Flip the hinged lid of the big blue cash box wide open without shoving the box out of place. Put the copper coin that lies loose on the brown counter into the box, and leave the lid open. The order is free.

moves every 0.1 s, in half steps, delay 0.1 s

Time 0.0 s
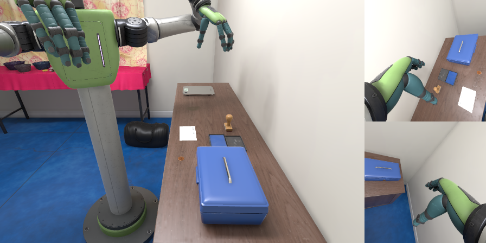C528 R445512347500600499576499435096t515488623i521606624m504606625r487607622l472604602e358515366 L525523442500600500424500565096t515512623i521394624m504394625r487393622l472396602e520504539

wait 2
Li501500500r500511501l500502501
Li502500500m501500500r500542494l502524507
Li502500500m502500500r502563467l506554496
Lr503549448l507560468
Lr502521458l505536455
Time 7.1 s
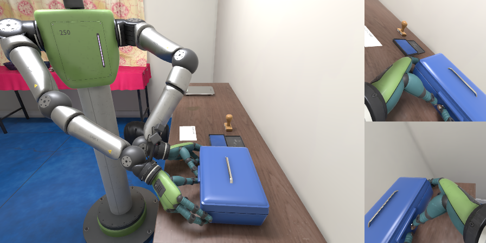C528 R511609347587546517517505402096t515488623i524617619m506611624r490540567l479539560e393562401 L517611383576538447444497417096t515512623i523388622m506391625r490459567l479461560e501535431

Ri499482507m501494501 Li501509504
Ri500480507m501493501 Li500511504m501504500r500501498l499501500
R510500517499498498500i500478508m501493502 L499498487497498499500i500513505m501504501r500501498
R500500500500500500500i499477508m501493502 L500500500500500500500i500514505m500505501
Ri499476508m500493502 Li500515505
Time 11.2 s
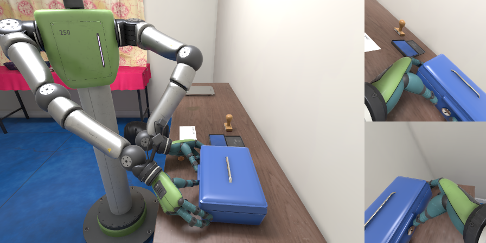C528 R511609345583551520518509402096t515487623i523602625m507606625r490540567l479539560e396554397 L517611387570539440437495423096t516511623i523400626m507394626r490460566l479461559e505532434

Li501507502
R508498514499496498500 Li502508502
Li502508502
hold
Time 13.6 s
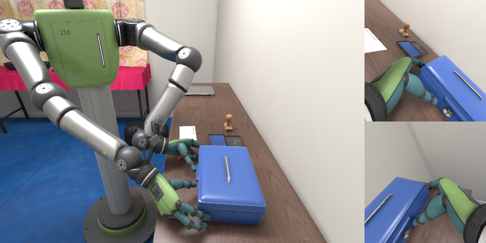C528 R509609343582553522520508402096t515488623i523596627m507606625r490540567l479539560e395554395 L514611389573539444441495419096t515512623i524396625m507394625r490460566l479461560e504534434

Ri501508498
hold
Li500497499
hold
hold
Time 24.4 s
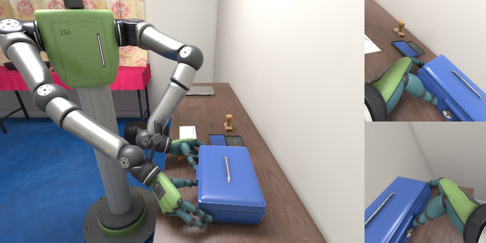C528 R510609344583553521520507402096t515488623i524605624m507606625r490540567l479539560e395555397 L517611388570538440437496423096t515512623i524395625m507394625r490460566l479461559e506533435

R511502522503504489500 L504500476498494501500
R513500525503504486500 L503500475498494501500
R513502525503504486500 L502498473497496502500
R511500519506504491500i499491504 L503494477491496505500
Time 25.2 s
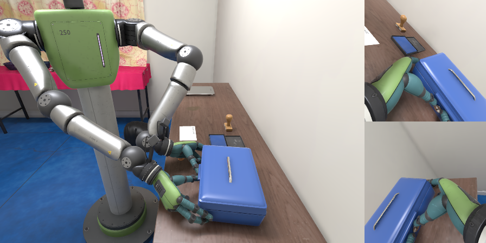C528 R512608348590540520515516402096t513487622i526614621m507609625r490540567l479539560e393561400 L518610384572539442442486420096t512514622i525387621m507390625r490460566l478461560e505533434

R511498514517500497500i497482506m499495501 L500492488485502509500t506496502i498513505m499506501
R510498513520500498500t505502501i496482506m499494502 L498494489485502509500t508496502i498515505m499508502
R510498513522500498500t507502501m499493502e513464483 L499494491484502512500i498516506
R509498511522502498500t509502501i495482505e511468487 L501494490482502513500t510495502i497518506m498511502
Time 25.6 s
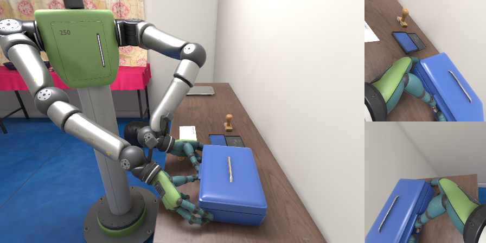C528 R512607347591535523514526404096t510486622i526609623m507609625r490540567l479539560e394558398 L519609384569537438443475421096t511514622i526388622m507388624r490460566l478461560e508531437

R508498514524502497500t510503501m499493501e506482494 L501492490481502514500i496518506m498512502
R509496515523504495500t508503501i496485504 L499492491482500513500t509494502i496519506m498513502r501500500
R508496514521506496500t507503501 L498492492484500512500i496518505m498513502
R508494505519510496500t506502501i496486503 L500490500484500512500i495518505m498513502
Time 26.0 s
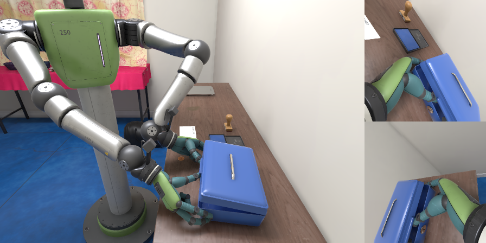C528 R512606346592530524511538408096t517488623i524605625m507608625r490540567l479539560e395553395 L519608385567536436447464424096t520509624i526392623m507390625r490460566l478461560e512529441

R504492500517514494500i496487503m499493502 L500488507486500511500t501501500m498513502
R504494502511510495500t504499500i497490502 L498490504490500506500i496515504
Rt502498500i498492502 L496494498t499502500r499500501
R504496507i498494501 Lt497501499i498509502m501506501
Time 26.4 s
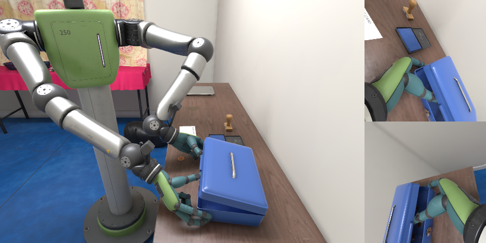C528 R512605345595526518505545411096t520490624i522600626m506605626r490540567l479539560e395554396 L520606387567535434450456425096t520510624i522400626m505397626r491460566l478461560e516527445

R504496507t501498499i499496501m500496500 Lt497501499i499507501
Rt498498499i499497500 Lt497500499i499506501m501504500
Rt498497499i499498500m500497500 Lt498500500i499504501m501503500
Rt498496499i499499500 Li500502501m501502500
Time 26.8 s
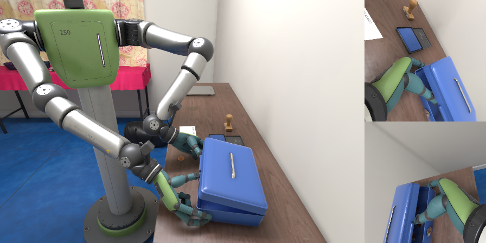C528 R512605345595525518505546411096t518490624i522600626m506605625r490540567l479539560e395554396 L520606387567535434450455426096t516512622i522401626m505398626r490460566l478461560e516527445

Ri500499500 Li500501500m501501500
Rt500497499m500497501 Li501500500m501500500
Lt500501500i501500500m501500500
Rt501497499i500496501 Lt501501500i500499500m501500500
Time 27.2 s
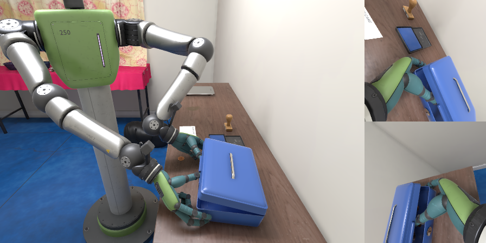C528 R512605345595525518505546411096t515488623i523601625m506606625r490540567l479539560e395554396 L519606386566535434450455426096t515511623i523398626m506396626r490460567l478461560e516527445

Ri500495502 Lt501501500
Ri500494502 Lt500501500m501501500r501500499
Ri500496501 Li500500499m501501500
Rt502498499
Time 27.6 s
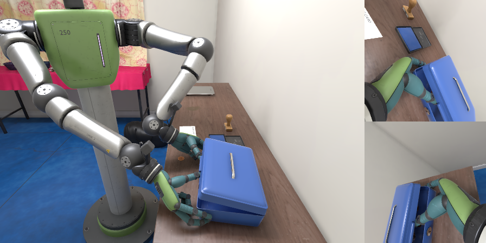C528 R512605345595525518505546411096t514487623i523600626m506606626r490540567l479539560e395554396 L519606386566535434450455426096t515512623i523396625m507394625r490460566l478461560e516527445

Ri500498500 Lt500501500i500499500
Rt503499499 Lt500501500m500501501
Rt504499499m500498500 Li501498499
Rt505499500i500496501 Li501498499m499501500r499500500
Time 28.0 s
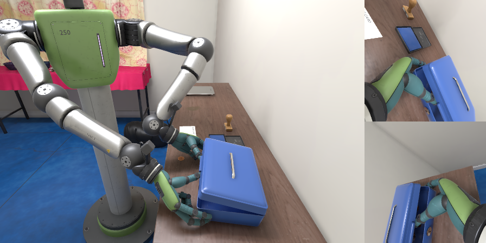C528 R512605345595526518505546411096t514487622i523601625m506606626r490540567l479539560e395554396 L519606386566535434450455426096t515512623i523396625m507394625r491460566l478461560e516527445

Rt504500500 Lt501501500
Rt503500500 Li500497499
Ri499495501
Ri499494501 Lt500499500
Rt503501500 Lm499502501
Rt503500500i500493502
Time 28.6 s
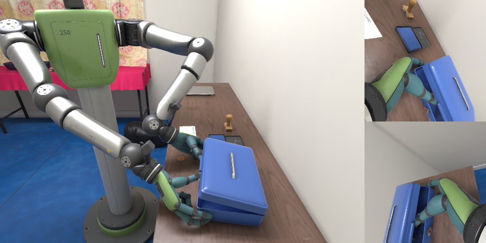C528 R512605345595525518505546411096t515487622i523600626m506606625r490540567l479539560e395554396 L519606386566535434450455426096t515513623i524394624m507393625r490460566l478461560e516527445

Rt503497499i500492503 Li500501500m499503501r501500501
Rt502495498 Lm499504501
Ri500494501m499499501
Rt502497498i499495500 Li500499500
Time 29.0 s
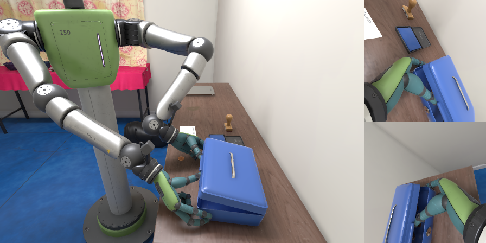C528 R512605345595526518505546411096t516487622i523599626m506605625r490540567l479539560e395554396 L519606386566535434450455426096t515512623i524395625m506392625r491460566l478461560e516527445

Ri499497500 Lr499500500
Li500498499m500504500
R499494498499500498500t503498499i500494502m500500499 L501496506500498500500
R490492487496504498500i500493502 L506494517501492497500r500500499
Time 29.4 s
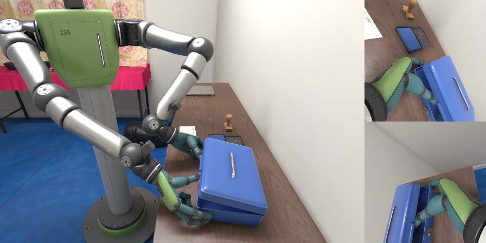C528 R512605345595526518505546411096t515486621i523599626m506606626r490540567l479539560e395554396 L519606386566535434450455426096t515512623i524395624m506393625r490460567l478461560e516527445

R476490484496506498500i500495501e461520479 L510490520502484496500
R463490485i500501500m501501500e442518465 L511484514505480497500m500499500
R450482483t501500500i501510497 L512476509506486494500i501497499m500497500
R442474481t498502502i501511497 L513470506505494492500t504499501
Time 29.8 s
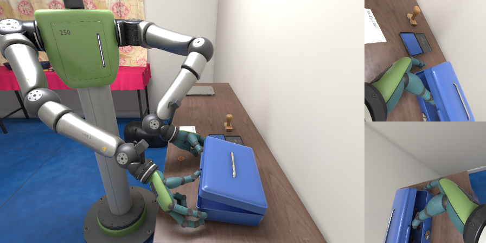C528 R508603342596525515502544410096t518484620i523594627m506606625r490540567l479539560e388558392 L521604390573535442457458420096t512513622i523398625m506396625r490460566l478461560e516527445

R441466475t497503503 L523452503504498491500
R447460474 L534432498505500492500t504499500i500497499
R452450471 L547424497505500492500t504500500e519446519
R456448470 L555428497504498491500t504499500
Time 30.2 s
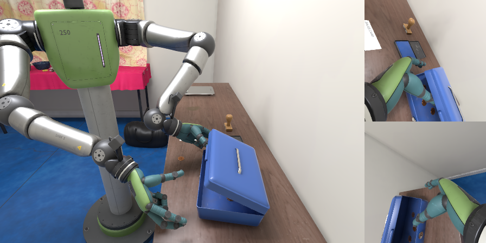C528 R496596337596525515502544410096t515488623i524605624m507606625r490540567l479539560e371559384 L526593390577532444456464418096t514513623i524396625m506394625r490460566l478461560e518521446

R460446468 L561436496504498491500t502499501
R465444470 L565446496505500492500t502498500
R472446470 L566456497505500492500t503499500
R478454476 L563466497504500491500t505500500
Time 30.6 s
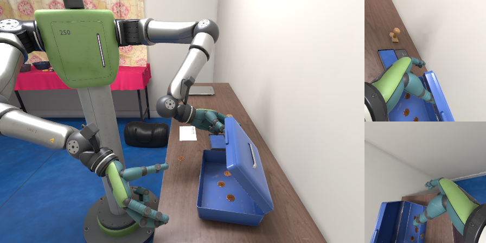C528 R486584330596525515502544410096t515487623i524605624m507606625r490540567l479539560e361553376 L539579389579529446454470417096t516512623i524394624m506394625r490460566l478461560e521512452

R485466483 L561474496503500493500t502500500
R490474487e490474487 L555484495
R495486491e495482491 L552490497t501499500
R497494495 L545494496t501500500
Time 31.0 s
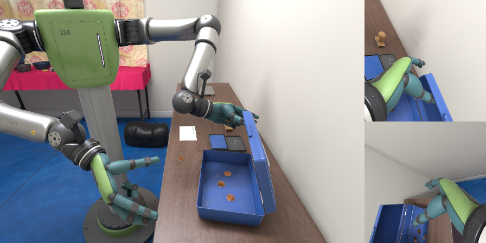C528 R483576326596525515503544410096t515487623i524605624m507606625r490540567l479539560e357547373 L553573388580527446452474416096t518512623i524394624m506394625r490460566l478461560e523509456

L536496497t499501501
L527500498
L500502500
L463502504t498499500
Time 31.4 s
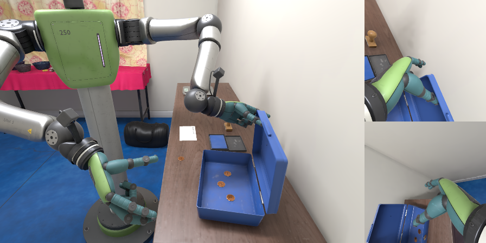C528 R482575325596525515503544410096t515487623i524605624m507606625r490540567l479539560e357546372 L561572388580527446452474416096t518513623i524394624m506394625r490460566l478461560e524509458

L430504508
L413508511t498500500
L405514513503502501500e485504472
L403516514
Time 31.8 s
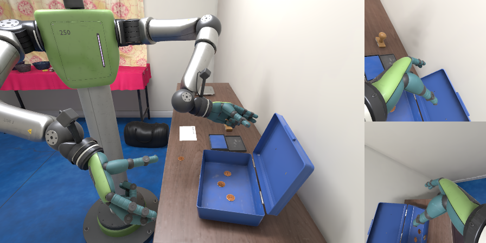C528 R482575325596525515503544410096t515487623i524605624m507606625r490540567l479539560e357546372 L548573389580527446452474416096t516512623i524394624m506394625r490460566l478461560e523509455

L407520517504502502500
L405524518505504504500
L408528518508506505500
L411532519511506507500
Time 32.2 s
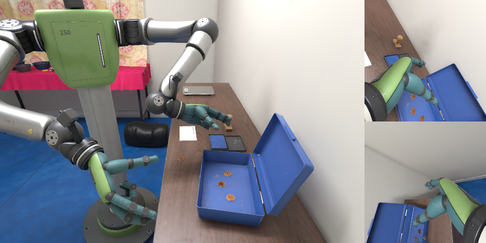C528 R482575325596525515503544410096t515487623i524605624m507606625r490540567l479539560e357546372 L527577393578530445451475417096t515512623i524394624m506394625r490460566l478461560e519512449

L415534519517510508500
L420538518521514511500e476518468
L431540518524516513500e478508471
L447536513525516515500e478490471
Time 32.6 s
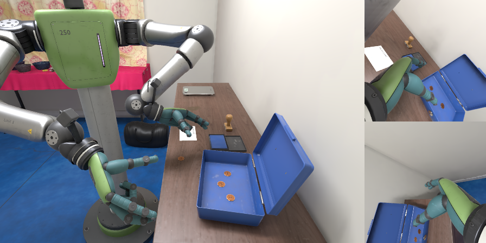C528 R482575325596525515503544410096t515487623i524605624m507606625r490540567l479539560e357546372 L507585398571542444445482418096t515512623i524394624m506394625r490460566l478461560e514517441

L461532509525516515500e482484478
L471528506525516515500e492490491
L481528504526516517500e500494500
L489526502526518517500
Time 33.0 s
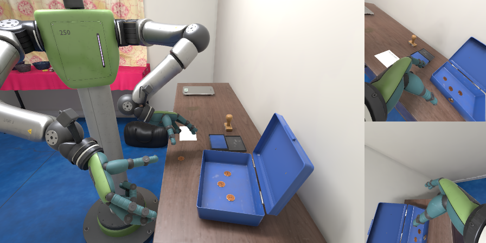C528 R482575325596525515503544410096t515487623i524605624m507606625r490540567l479539560e357546372 L498593400559560445437491423096t515512623i524394624m506394625r490460566l478461560e511516437

L494520501523516514500
L497516502521512511500
L500514500517510508500
L502510499511508507500
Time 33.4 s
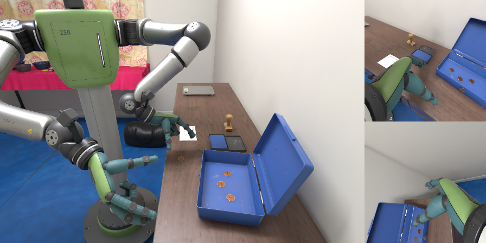C528 R482575325596525515503544410096t515487623i524605624m507606625r490540567l479539560e357546372 L495599401545575451429497430096t515512623i524394624m506394625r490460566l478461560e512514438

hold
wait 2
L500500500500500500500
Li498500500m500511500
Li495500500m499539491
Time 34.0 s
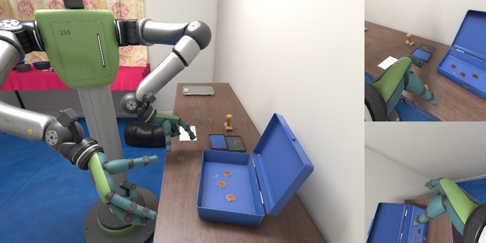C528 R482575325596525515503544410096t515487623i524605624m507606625r490540567l479539560e357546372 L495600401541578454426498432096t515512623i524394624m506394625r490460566l478461560e512514439

Li493500499m499557468
Li494500499m500545453
Lm501521462
hold
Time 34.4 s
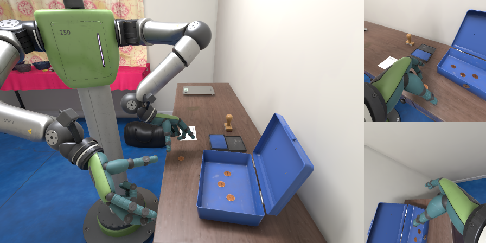C528 R482575325596525515503544410096t515487623i524605624m507606625r490540567l479539560e357546372 L495600401541578454426498432074t515512623i517395624m505452594r490460566l478461560e512514439

Lm501501494
Lm500500498
hold
hold
L502500499508506505500t500494502i499506502
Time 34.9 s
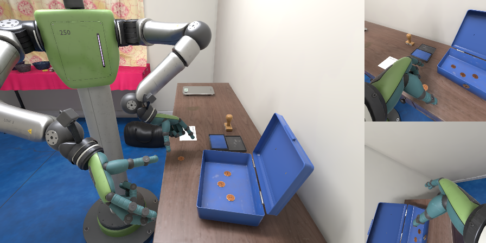C528 R482575325596525515503544410096t515487623i524605624m507606625r490540567l479539560e357546372 L495600401541578454426499432072t515512623i515394623m506457575r490460566l478461560e512514439

L502500499514512508500t500487502i499515502
L502498499521516511500t500485500i500518496
L503498498526518512500t500488497i500513493
L503502498526520512500t500491492i500510486
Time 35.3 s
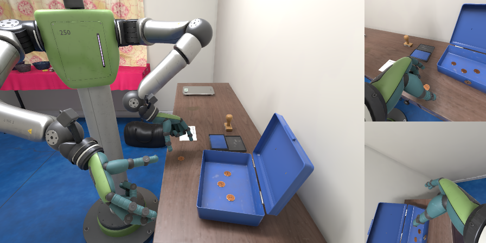C528 R482575325596525515503544410096t515487623i524605624m507606625r490540567l479539560e357546372 L495600401534585458421501438052t515500625i515410624m506457575r490460566l478461560e514511440

L505504497524520513500t501489485i501511487
L503506498527520514500t501491486
L503508498527520514500t500494491i501503496e511498514
L503512498527520514500t500496496i500501499e514512519
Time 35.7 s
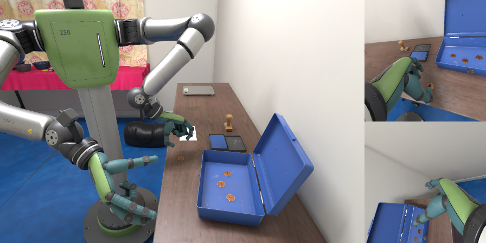C528 R482575325596525515503544410096t515487623i524605624m507606625r490540567l479539560e357546372 L495601401519594472413504451030t516486610i516424608m506457575r490460566l478461560e515508443

L503516498524520513500t500496498e510512513
L503522498523520512500t500497499i500504499m500500499l501500499
L503528498521518511500t500499500i500501500m501500500
L502536499518514510500m501500500e500528500
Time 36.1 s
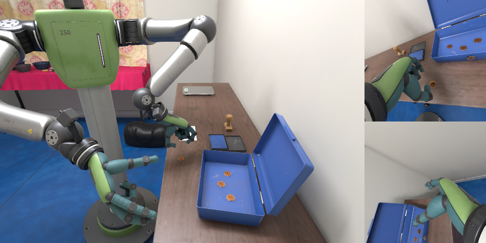C528 R482575325596525515503544410096t515487623i524605624m507606625r490540567l479539560e357546372 L495605401507599489406503466024t516481606i516426607m506456574r490460566l478461560e517510445

L502542499516510507500i500498501m500500501e502542503
L502542499510508505500m499500500
L500536500
L500520500
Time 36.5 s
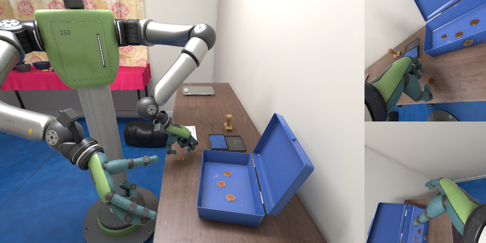C528 R482575325596525515503544410096t515487623i524605624m507606625r490540567l479539560e357546372 L496614401500600500403500475025t516481607i517426608m506457575r490460566l479461559e517517445

L500508500500500500500
hold
hold
L498508501
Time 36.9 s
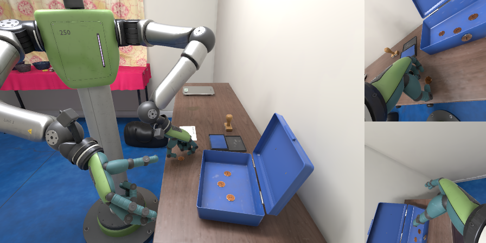C528 R482575325596525515503544410096t515487623i524605624m507606625r490540567l479539560e357546372 L496617401500600501403500475025t516481607i517425608m506456574r490460566l479461559e517518445

L495518503
L498522504
L500520500
L500518500
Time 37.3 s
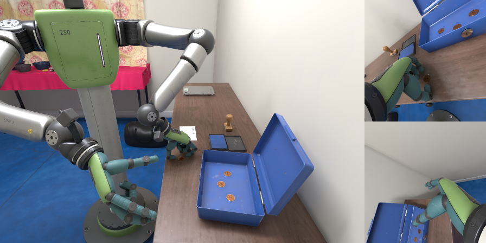C528 R482575325596525515503544410096t515487623i524605624m507606625r490540567l479539560e357546372 L495620402500600501403500475025t516481607i517425608m506456574r490460566l479461559e516520444

L498518501t501498500i500503500
Lt501496501i500504501
hold
Li500504501
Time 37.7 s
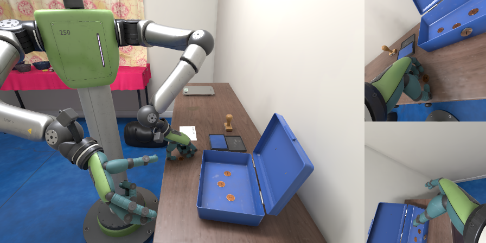C528 R482575325596525515503544410096t515487623i524605624m507606625r490540567l479539560e357546372 L495620402500600500403500475023t515480606i517427606m506456574r490460566l479461559e516521444

Lt502497501i500504501
Li500504501
Lt501502501i500504501
Lt501502501i500504501
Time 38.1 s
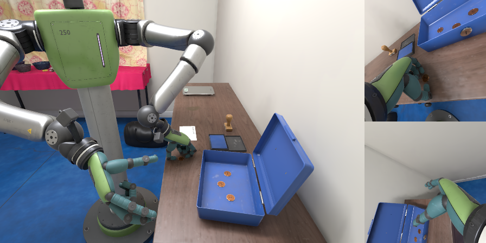C528 R482575325596525515503544410096t515487623i524605624m507606625r490540567l479539560e357546372 L495621401500600500403500475020t515479605i517431606m506457574r490460566l479461559e516521444

hold
Li500504501
hold
Li500504501
hold
Li500504501
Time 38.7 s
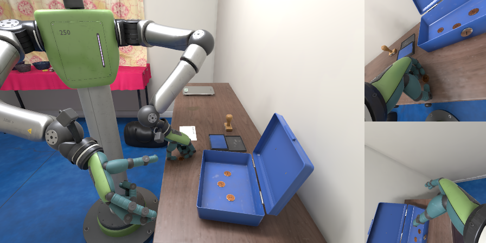C528 R482575325596525515503544410096t515487623i524605624m507606625r490540567l479539560e357546372 L495620402500600500403500475018t515480606i518436607m506457574r490460566l479461559e516521444

hold
Li500504501
hold
Li500504501
hold
Li500504501
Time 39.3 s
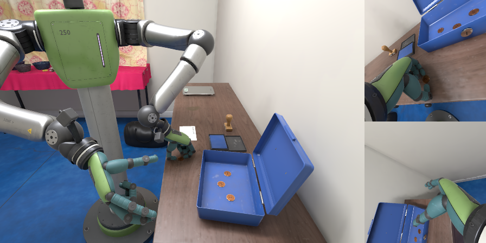C528 R482575325596525515503544410096t515487623i524605624m507606625r490540567l479539560e357546372 L495620402500600500403500475017t515480606i518439607m506457574r490460566l479461559e516521444

Li500504501
hold
Li500504501
hold
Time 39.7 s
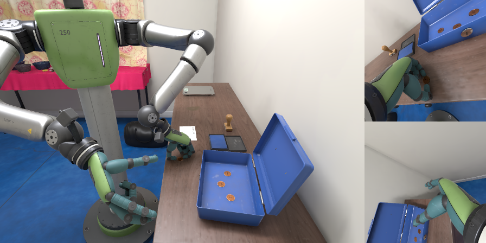C528 R482575325596525515503544410096t515487623i524605624m507606625r490540567l479539560e357546372 L495620402500600500403500475016t515480606i518442607m506457574r490460566l479461559e516521444

Li500504501
Li500504501
hold
Li500504501
